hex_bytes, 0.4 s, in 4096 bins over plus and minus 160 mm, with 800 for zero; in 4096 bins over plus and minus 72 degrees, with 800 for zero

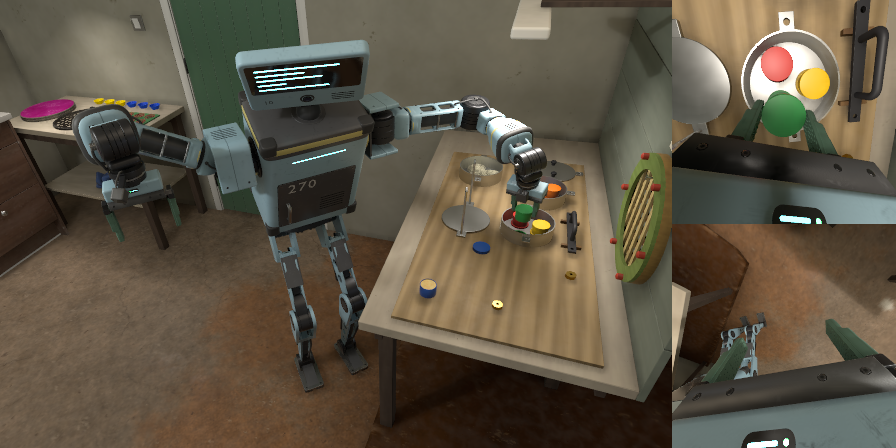R -450 545 788, 0 100 0, -92 0 -39, 110. L 558 848 1204, 16 96 21, 77 0 -63, 55. Base. Camera 973, -4 58 81, 100 7 0

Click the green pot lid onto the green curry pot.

8008008008008008000007C68008797F97F27FF96D800800800
